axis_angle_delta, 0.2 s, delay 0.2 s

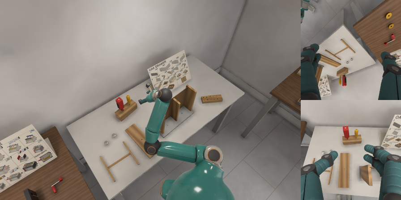R 550 -285 469, 68 -11 -72, -16 -99 0, 56, tips 0 -37 145, 12 36 147, -12 35 146. L 419 335 336, 28 -23 -93, 81 58 10, 126, tips 0 75 146, 12 -74 146, -12 -74 146. Base. Camera 74 257 1403, 37 -47 -80, -79 -61 -2

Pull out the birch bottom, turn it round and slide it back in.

right position: 0.0 0.0 0.0; rotation: -0.39 -0.87 -0.29 0.1; gripper: 5.6; thumb: 0.0 0.1 0.0; index: 0.0 0.1 0.0; middle: 0.0 0.1 0.0
left position: 0.0 0.0 0.0; thumb: 0.0 0.0 0.0; index: 0.0 0.0 0.0; middle: 0.0 -0.1 0.0
base: 0.6 -1.2 -0.6
